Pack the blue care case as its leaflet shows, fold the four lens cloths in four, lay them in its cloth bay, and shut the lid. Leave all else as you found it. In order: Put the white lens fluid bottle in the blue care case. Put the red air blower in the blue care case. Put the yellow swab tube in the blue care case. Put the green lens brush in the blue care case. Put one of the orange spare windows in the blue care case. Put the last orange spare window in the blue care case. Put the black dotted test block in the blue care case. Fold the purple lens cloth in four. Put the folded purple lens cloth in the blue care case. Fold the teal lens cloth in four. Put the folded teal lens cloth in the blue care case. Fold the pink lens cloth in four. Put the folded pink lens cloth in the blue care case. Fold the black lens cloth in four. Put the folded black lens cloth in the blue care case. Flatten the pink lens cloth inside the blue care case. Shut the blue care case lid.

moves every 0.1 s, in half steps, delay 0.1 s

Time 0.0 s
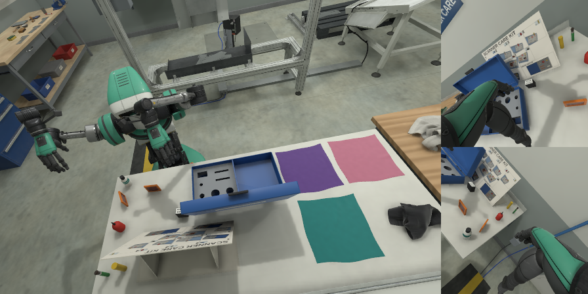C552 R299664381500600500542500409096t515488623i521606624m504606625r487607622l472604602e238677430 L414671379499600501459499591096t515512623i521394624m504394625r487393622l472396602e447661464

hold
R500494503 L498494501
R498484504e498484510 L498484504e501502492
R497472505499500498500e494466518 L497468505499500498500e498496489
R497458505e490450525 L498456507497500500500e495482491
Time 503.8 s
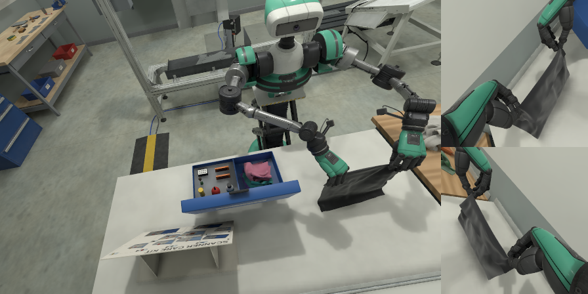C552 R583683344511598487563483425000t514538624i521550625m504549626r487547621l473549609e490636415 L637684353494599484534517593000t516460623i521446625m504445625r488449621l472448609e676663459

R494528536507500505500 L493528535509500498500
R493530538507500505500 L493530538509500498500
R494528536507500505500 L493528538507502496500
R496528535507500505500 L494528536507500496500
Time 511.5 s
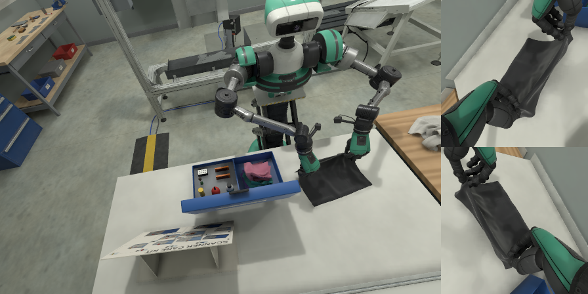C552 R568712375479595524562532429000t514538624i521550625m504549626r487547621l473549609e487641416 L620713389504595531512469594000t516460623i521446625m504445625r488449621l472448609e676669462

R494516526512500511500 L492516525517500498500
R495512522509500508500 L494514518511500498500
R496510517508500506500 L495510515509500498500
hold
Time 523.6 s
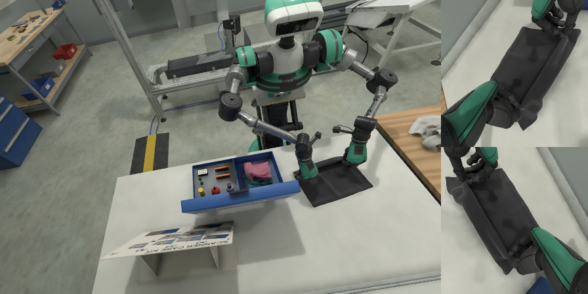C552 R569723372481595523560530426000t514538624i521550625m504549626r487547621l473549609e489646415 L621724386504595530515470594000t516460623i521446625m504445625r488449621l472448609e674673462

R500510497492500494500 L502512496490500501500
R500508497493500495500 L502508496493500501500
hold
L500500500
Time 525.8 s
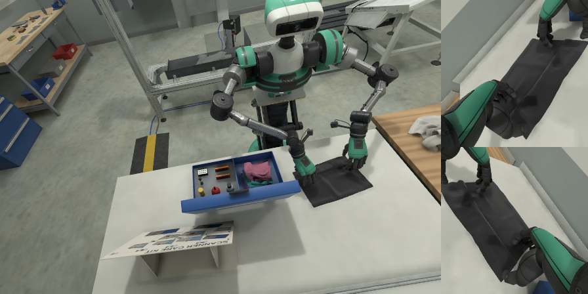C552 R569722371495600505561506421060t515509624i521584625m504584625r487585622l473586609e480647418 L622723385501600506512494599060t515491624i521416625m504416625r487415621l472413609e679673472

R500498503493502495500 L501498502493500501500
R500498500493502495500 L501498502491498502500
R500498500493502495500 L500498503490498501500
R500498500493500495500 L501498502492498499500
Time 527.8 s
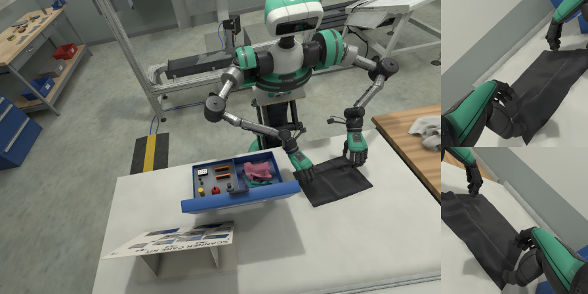C552 R570720371513597481554477419060t515509624i521584625m504584625r487585622l473586609e472653423 L623721385499597477507523597060t515491624i521416625m504416625r487415621l472413609e684671482

R500498500493502495500 L500498500493498501500
R498498501495502497500 L500498503493498501500
R500498500495500497500 L500498503493500501500
R500498500 L501498502496500501500
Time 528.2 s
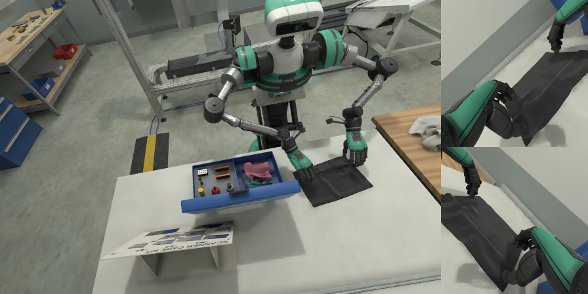C552 R570720371515596477552472419060t515509624i521584625m504584625r487585622l473586609e470655424 L623721385498596472505528596060t515491624i521416625m504416625r487415621l472413609e684671483

hold
L500500500
hold
hold
hold
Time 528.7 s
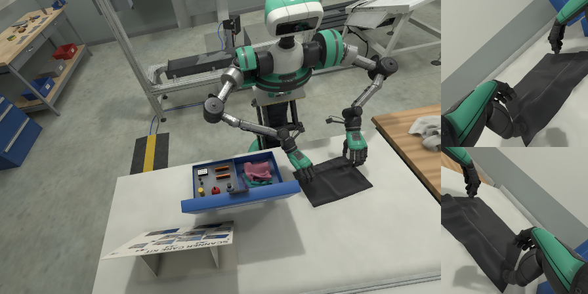C552 R570720371516596476552471420060t515509624i521584625m504584625r487585622l473586609e470655424 L623720385498596471505529596060t515491624i521416625m504416625r487415621l472413609e684671483

R497504503 L503504503
R492508507499500498500 L508508506497500500500
R489512509 L511512509
R491512511497500500500 L508510509
R494512508e491518508 L507512508
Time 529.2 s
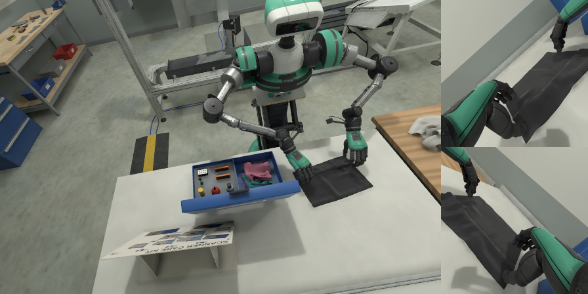C552 R569721372517595475552470420060t515509624i521584625m504584625r487585622l473586609e469657425 L624722386498595470505530595060t515491624i521416625m504416625r487415621l472413609e685671486

R497514505e494532511 L505514506
R498514504e493544517 L503514503
R498512501e493550519 L500510500
R497508500e495536515
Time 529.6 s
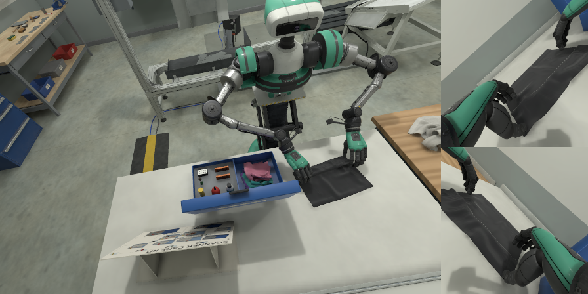C552 R568724373517595474552470420060t515510624i521584625m504584625r487585622l473586609e467665428 L625725387498595470505530595060t515491624i521416625m504416625r487415621l472413609e685671486

hold
Lt501501500
Rt500498501
R500508500t500498501 Lt501501500
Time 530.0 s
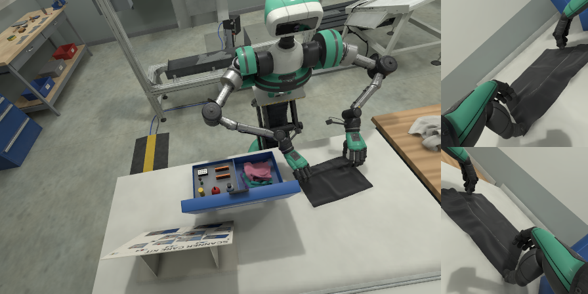C552 R568724373517595475552470420059t515511624i521584625m504584625r487585622l473586609e467666429 L625725387498595470505530595059t515490624i521416625m504416625r487415621l472413609e685671486

R498508507501500502500 L498504507
R495510515504500502500t500497500 L496504514504500499500
R493510522505500503500 L494504521508500501500t501502500
R494508526508500503500t501494500 L492504525510500499500t501503500
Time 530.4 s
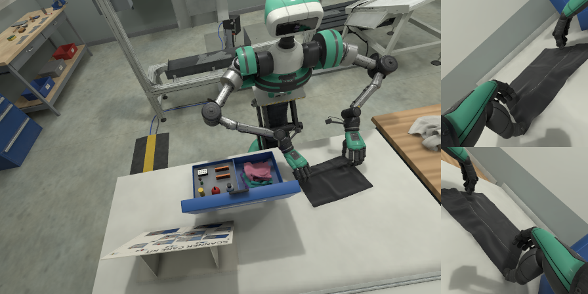C552 R567724375515596477553472420055t515514624i521584625m504584625r487585622l473586609e466666429 L625725390498596473505527596058t515489624i521416625m504416625r487415621l472413609e685671487

R494508529510500505500t501492500 L492504528510500499500t501504500
R494508529507502505500t501492500 L492504528507500499500
R494508529505500503500t501492500 L494502526504500499500
R492508528t501492500 L494502526503500500500t500504501
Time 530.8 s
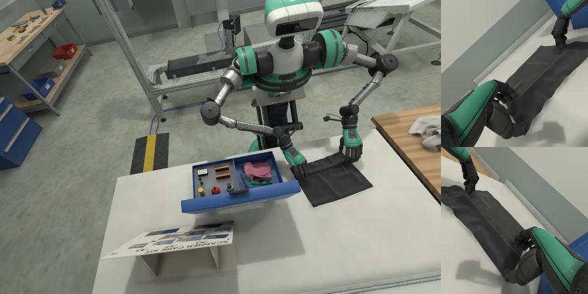C552 R566724381512597481553478418058t515511624i521584625m504584625r487585622l473586609e465665430 L623726395499597478505522597059t516490624i521416625m504416625r487415621l472413609e686669488

R492506528 L494502526
R494508529t501492500 L494502526503500500500
R494508529501500502500 L492504525
R492508525 L493504522
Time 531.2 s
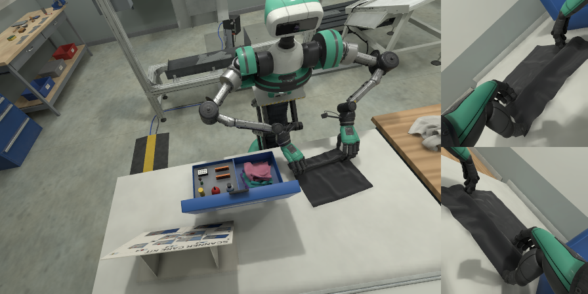C552 R565724386512598482554479418061t515509624i521584625m504584625r487585622l473586609e463665431 L622726401499598479505521598060t515491625i521416625m504416625r487415621l472413609e687668490

R495508515 L496504514t500503499
L500504506
Rt501495500
hold
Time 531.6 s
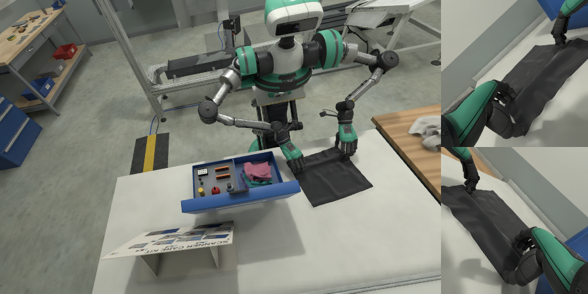C552 R564724388511598483554479418061t515508624i521584625m504584625r487585622l473586609e462665432 L621726403499598480505521598060t515491624i521416625m504416625r487415621l472413609e687667491

R500508503 L500502500
R498508510 L498502507
R494508518 L496502517t501503500
R492508525t501496500 L494502524
R492508528 L494502526
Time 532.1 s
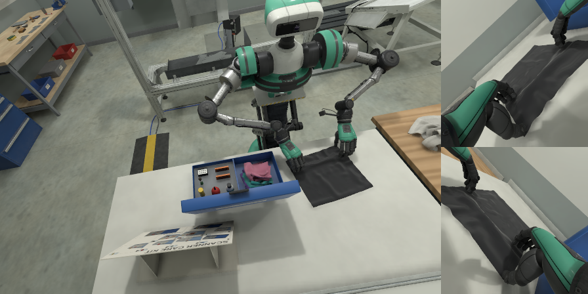C552 R563724391511598483554479418061t515508624i521584625m504584625r487585622l473586609e461665433 L620726405499598479505521598061t515491624i521416625m504416625r487415621l472413609e687666492

R492508528 L494502526
R494506529 L495502525
R495506528e489526520 L494502524
R494506524503500500500e488544532 L494502521t500502500
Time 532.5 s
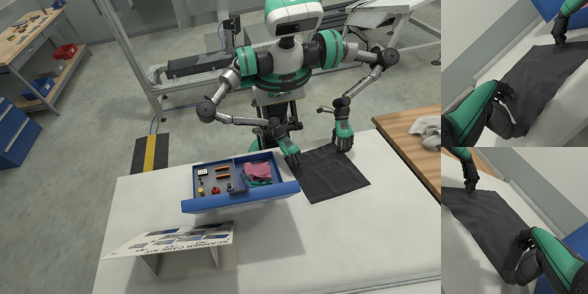C552 R562724396511598483554479418061t515508624i521584625m504584625r487585622l473586609e459667436 L619726410499598479505521598061t515491624i521416625m504416625r487415621l472413609e688665494

R493506514e491536526 L496502514
R495506507500500500500t501497501
hold
hold
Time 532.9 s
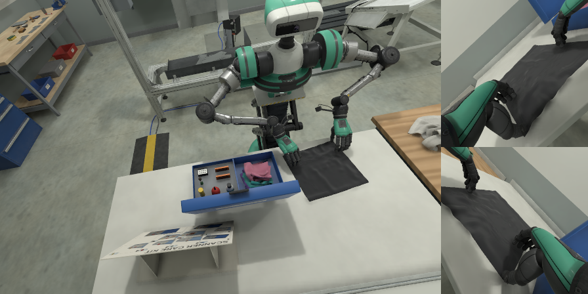C552 R561724398511598483554480418061t515509625i521584625m504584625r487585622l473586609e458672439 L619726412499598479505521598061t515491624i521416625m504416625r487415621l472413609e688664495

R500498500t501494500i500503500m500503500r500503500l500503500 L500492500t501504501i500498501m500497500r500497500l500497500
R500490500t501493499 L500482500t501505501i500497501
R505478493 L499474490500500500500t500503500i500498500
R510472484501500502500t499501499 L500472479504500499500t500499500
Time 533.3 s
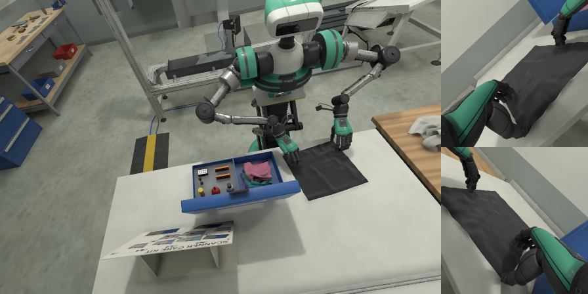C552 R561722397511598483554480418069t516503624i521587625m504587625r487588622l472590609e458671438 L618723412499598480505520598068t516496625i521413626m504413625r487412621l472410609e688663495

R518480466505500503500t499503500 L503482461509500498500
R524492451510502505500t499503500 L506494445513500500500
R527500442511502506500 L506500437513502500500t499499500
R527500442511500506500 L505500435513502500500e483522449
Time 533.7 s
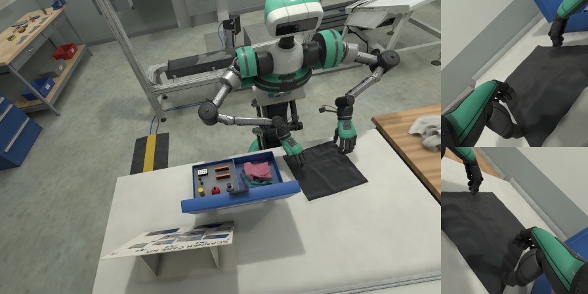C552 R566720389507599489554487417067t515505624i521587625m504587625r487588622l473589609e465670432 L619721402499599487506513599066t515494625i521413625m504413625r487412621l472410609e686668488

R527500445511500506500t500501500 L505500438514502498500
R525500447511500506500 L503498439514500498500
R524502451508500506500 L501500446513500500500
R520504459507500505500 L502504453510502499500
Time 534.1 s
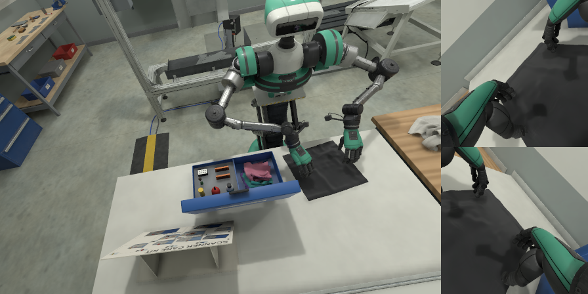C552 R571720378502600497555496416066t515506624i521587625m504587625r487588622l473589609e474668425 L620721390500600498506502600066t515494625i521413625m504413625r487412621l472410609e682672477

R515512474505500503500 L502514469
R507520486 L501522486503500500500
R500522497501500502500 L500522497
R498518501 L500516500
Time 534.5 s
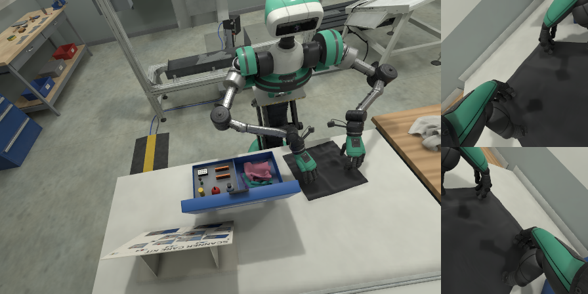C552 R573724375500600500555499416066t515506624i521587625m504587625r487588622l473589609e478669423 L621725386500600501507499600066t515494625i521413625m504413625r487412621l472410609e679675474

L498510501
hold
R500500500
hold
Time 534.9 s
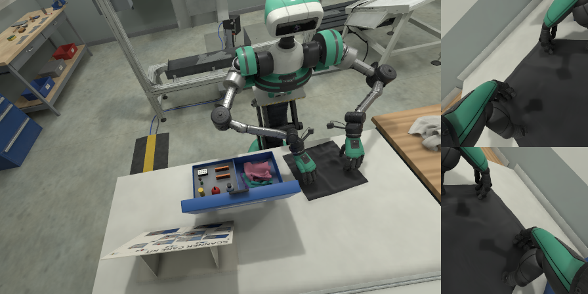C552 R573725375500600500555500416066t515506624i521587625m504587625r487588622l473589609e478669423 L620726386500600501507499600066t515494625i521413625m504413625r487412621l472410609e679675474

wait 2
R500502500 L500502500
R500504500 L500504500
R500506500 L500506500
R501506502 L500506500
R501506502 L500506500
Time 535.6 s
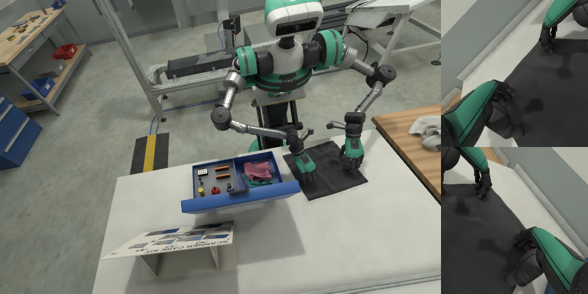C552 R573726375500600500555500416066t515506624i521587625m504587625r487588622l473589609e478670424 L621727386500600501507499600066t515494625i521413625m504413625r487412621l472410609e679675474

R500506500 L500504500
Rm501500500
R498506501500500500500
hold
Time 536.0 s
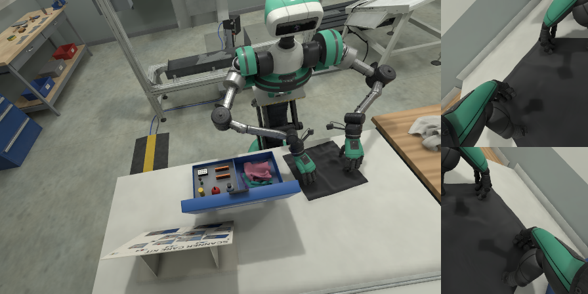C552 R573726375501600499555499416066t515506624i521587625m504587625r487588622l473589609e478670424 L621728386500600500507500600066t515494625i521413625m504413625r487412621l472410609e679676474

hold
Rm500501500 L500502500
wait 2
Rt500507500i500494500m500494500r500495500l500494500 L500502500500500500500t500496500i500506500m500506500r500506500l500507500
Rt500512500i500489500m500489500r500489500l500489500 Lt500491500i500512500m500511500r500511500l500513500
Rt500513500i500488500m500488500r500488500l500489500 Lt500490500i500512500m500512500r500512500l500512500
Rt500512500i500488500m500488500r500488500l500489500 Lt500490500i500512500m500512500r500512500l500512500
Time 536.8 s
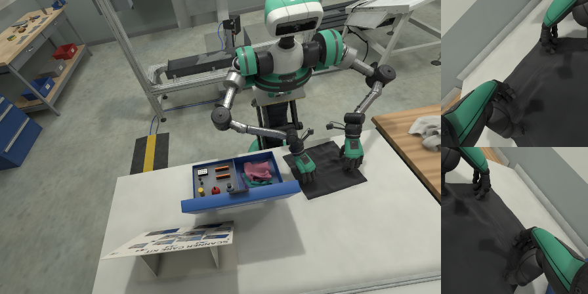C552 R573726375501600500555499416049t514514624i521578625m504578625r487578622l473579609e478670424 L620728386500600500507500600050t515488625i521423625m504422625r487422621l472422609e679676474

R499506498t501511500i500488500m500488500r500488500l500489500 Lt500490500i500511500m500512500r500512500l500506500
Rt501510500i500495500m500496500r500494500l500496500 Lt500490500i500505500m500505500r500505500l500505500
Rt501509500i500495500m500495500r500495500l500496500 Lt501489500i500504500m500505500r500504500l500504500
Rt500502500m500499500r500494500l500494500 Lt501495499i500504500r500507500l500508500
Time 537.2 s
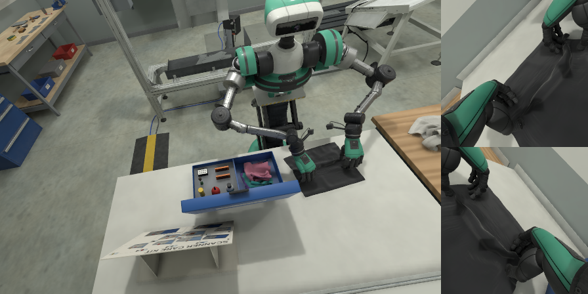C552 R573726375501600500555499416029t515524624i521568626m504568625r487568622l472570609e478670424 L620728386500600501507500600030t514477625i521433625m504432625r487432622l472430609e679676474

Rt501506499i499493499m500496500r500493500l500493500 Lt501491498i500508499m500506499r500509500l500508500
Rt501512497i499490498m500494499r500494500l500494500 Lt501487496i500511497m500507498r500508500l500508500
Rt501513497l500496500 Li500508498
Ri500494499m500495499r500497500l500496500 L500502500t500494499m500503500r500503500l500503500
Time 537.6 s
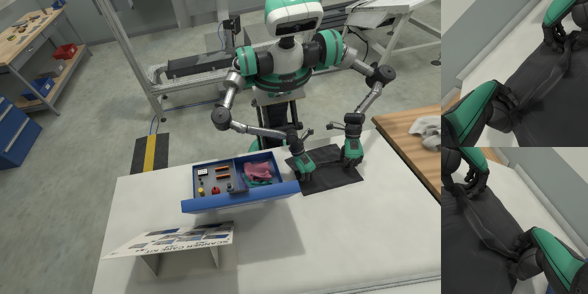C552 R573727375501600499555499416011t516535622i521558624m504562624r487560622l472562609e478670424 L621728386500600500507500600008t516465622i521443623m504440624r487442622l472440609e679676474

Rt500502500r500496500l500496500 Lt500501501i500500501r500503500l500502500
Rt500497501i500499500 Lt500504502l500502500
Rt500496502i500500501m500499501r500497500l500497500 Li500500501m500501501r500503500l500503500
Rt500496502i500501501r500498500 Lt500503501r500503500l500503500
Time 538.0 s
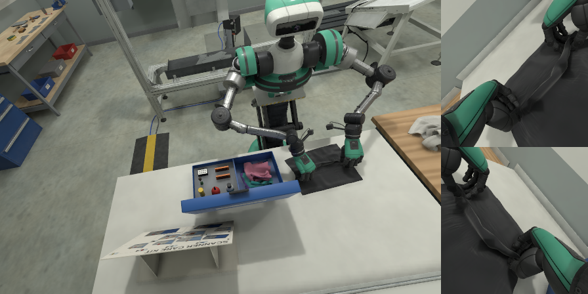C552 R573727375501600499555499416007t516535622i521556624m504559624r487556622l472558609e478670424 L620728386500600500507500600009t516466623i521444624m504441624r487445622l472443609e679676474

Rt499496501r500498500 Lt500503501
Rt499497501i500500501m500499501r500497500l500498500 Lm500501501r500502500l500502500
hold
Lm500501500r500501500
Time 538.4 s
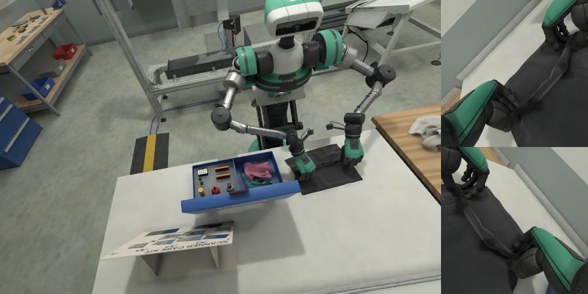C552 R573726375501600499555499416009t515533624i521556625m504558625r487553622l472555609e478670424 L620728386500600500507500600010t516468624i521444625m504443625r487448622l472446609e679676474

Rm500499500r500498499l501498500 Lm500501500r500501500l500501500
hold
Rr500499500
Rl500499500
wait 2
Rt500503500i500498500m500498500 Lt499504501i500498501m500497501r500497501l500498501
Rt501508498i500495498m500497499 Lt499513501i500486502m500486501r499487502l498487503
Rt501513496i500493497m500496498r500499500l500499500 Lt500522501i500475501m500474501r499469501l499471501
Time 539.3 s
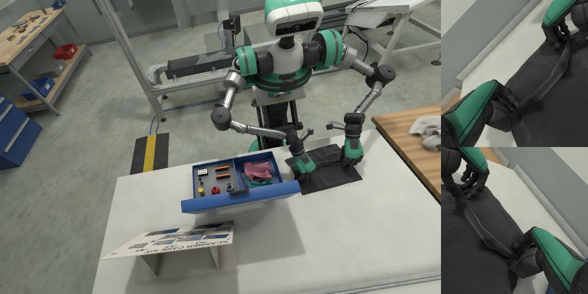C552 R573727375501600499555499416004t515536623i521553625m504555625r487551622l472553609e478670424 L620728386500600500507500600016t515471624i521440626m504440625r487444623l471442611e679676474

Rt501511497i500494498m500496499r500498500 Lt500523500i500473500m500479500r500468499l500474500
Lt500516499i500476498m500481499r501479498l500482498
Lt500507500i500484498m500484499r501491498l502490497
Rt501510497i499494498m500497499r500499500l500498500 Lt500502500i500492499m500487499
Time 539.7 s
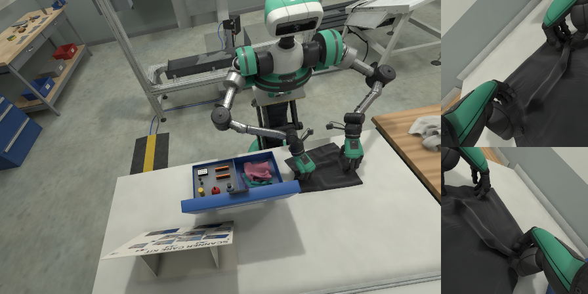C552 R573727375501600499555499416000t516538623i521552624m504554625r487549622l472552609e478670424 L621728386500600500507500600066t515493624i521410625m504414625r487413622l471415611e679676474

Li500501500m500491499
Rm500496499r500499500 Lt500501500i500505501m500499500
Lm500505501
Ri500493498r500499500 Lm500506501
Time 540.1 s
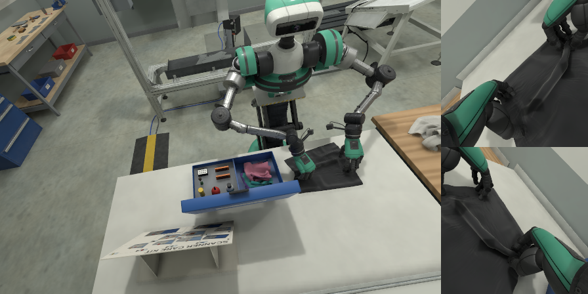C552 R573727375501600499555499416000t516538623i520552625m504553625r487548622l472550610e478670424 L621728386500600501507500600069t515493624i521412625m504408625r487412621l474414610e679676474

Lt500501500m500505501
Rl500499500 Lt500501500
Rt501512496m500496498r500499500 Lm500503500
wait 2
R498504501
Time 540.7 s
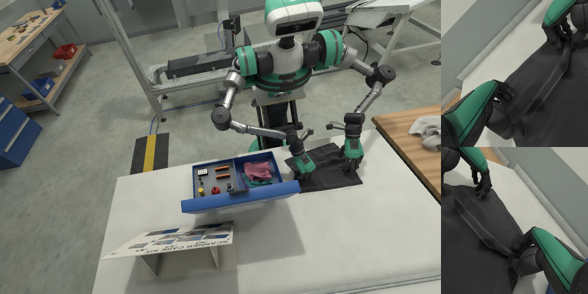C552 R573726375501600499555499416000t516538623i521551625m504553625r487547622l472549609e478670424 L620728386500600500507500600066t515494624i521412625m504414625r487412621l473414610e679676474

hold
Lm499501501
hold
hold
Lm500500501
R500502500 Lt500499500
hold
Lm500499500
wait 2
R500494500
R502488499 Lm500499500
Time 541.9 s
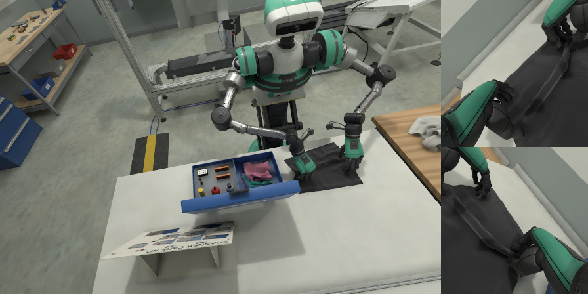C552 R573726375501600499555499416000t516538623i521551625m504553625r487547622l472549609e478670424 L620728386500600500507500600066t515494624i521412625m504413625r487412621l473414610e679676474

R502480496
R503478497
R502476499
R502478499 Lt500501500
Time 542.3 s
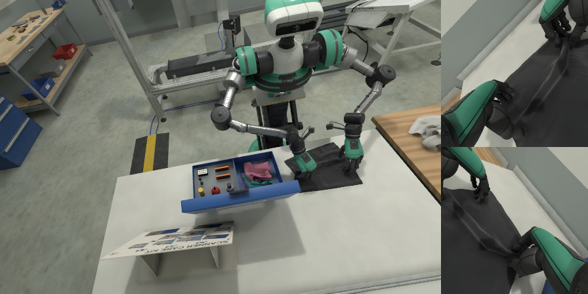C552 R573722375501600499555499416000t516538623i521551625m504553625r487547622l472549609e478668423 L620728386500600500507500600066t515493624i521412625m504413625r487412621l473414610e679676474

R503480497 Lm500498500
R503484497
R502490499
Lm500499501
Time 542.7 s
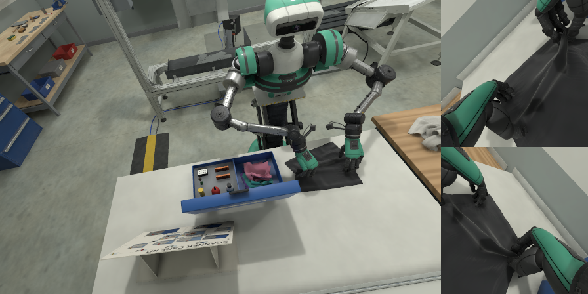C552 R574719374501600499555499416000t516538623i521551625m504553625r487547622l472549609e478667422 L621728386500600500507500600067t515494624i521412625m504412625r487412621l473414610e679676474

hold
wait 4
R499502498 Lt500499500
hold
Lm501500500
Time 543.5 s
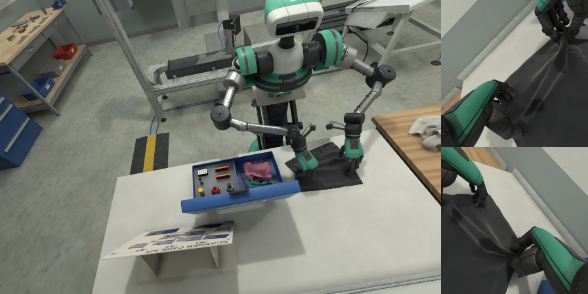C552 R573719374500600499555499416000t516538623i521551625m504553625r487547622l472549609e478667422 L621728386500600500507500600066t515494624i521412625m505412625r487412621l473414610e679676474

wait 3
Lt500498500i500502500m500501500r500502500l499497499
Lt500492500i500508500m499507500r500508500l499503499
Lt500488500i500512500m499512500r500512500l499507499
Lt500495500i500502500m500501500r500505500l499504499
Lt501490499i500504500m500502500r500504500l500503499
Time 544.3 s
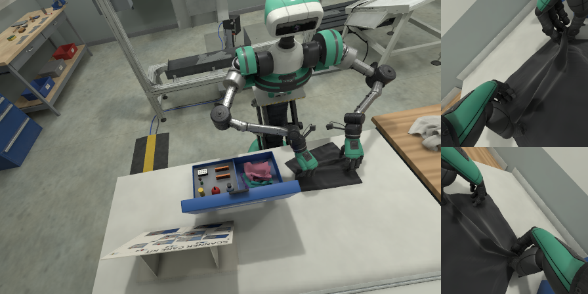C552 R573719374500600499555499416000t516538623i521551625m504553625r487547622l472549609e478667422 L620728386500600500507500600051t515487624i521422625m504421625r487421621l473419609e679676474

Lt501484498i500507499m500503499r500503500l500504500
hold
Lt501489498i500507499m500506499r500505500l500505500
Lt500496500i500505500m500505501r500506500l500505500
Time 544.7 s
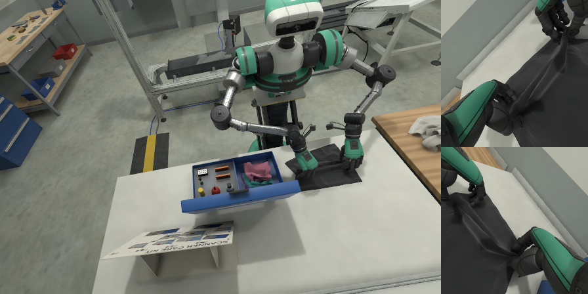C552 R573719374500600499555499416000t516538623i521551625m504553625r487547622l472549609e478667422 L621728386500600500507500600032t516472623i521427624m504423624r487424621l473423609e679676474

Lt500501501r500506500l500505500
Lt499503501i500501500r500505500l500504500
Li500501500m500502500r500504500l500504500
Lt500503500l500503500
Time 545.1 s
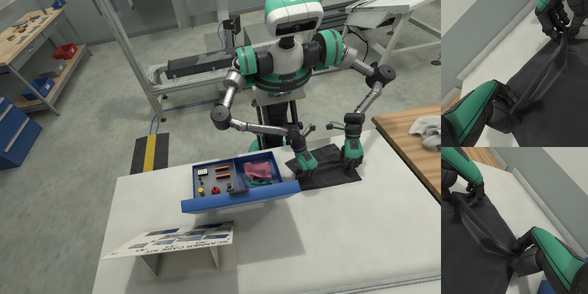C552 R573719374501600499555499416000t516538623i521551625m504553625r487547622l472549609e478667422 L620728386500600500507500600027t516471623i521431624m504428625r487432621l473429609e679676474

Lt500503501i500500501
Li500499501r500501500
Ll500501500
Lr500501500
Lt500501500i500501500m500501500r500501500l500502500
Lt500496499i500503499m500502500
Lt500491498i500505499m500503500r500501500
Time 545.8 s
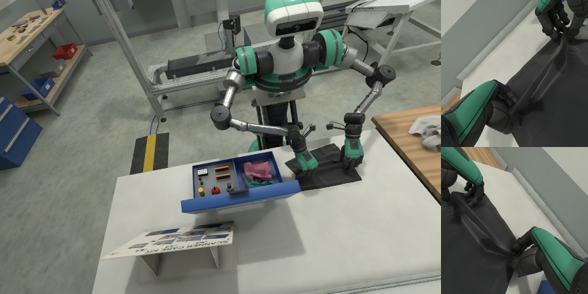C552 R573719374501600499555499416000t516538623i521551625m504553625r487547622l472549609e478667422 L620728386500600500507500600027t515473624i521432625m504430625r487435621l473433609e679676474

Lt501488497i500506498m500504499
Li500505499r500501500l500501500
Ri499493497 Lt501494499i500504500m500503500r500502500
Li500503500l500502500
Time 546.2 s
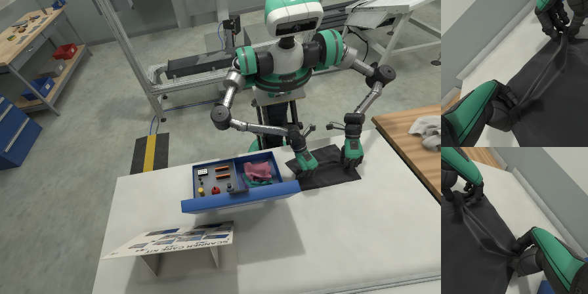C552 R573719374500600499555499416000t516538623i521551625m504553625r487547622l472549609e478667422 L621728386500600500507500600010t516461621i521438624m504434624r487436621l473434609e679676474

Lt500498500i500503500m500502500r500502500l500502500
Lt500497500i500503500m500503500r500503500l500503500
Lt500499500m500502500
Lt499501501r500503500l500503500
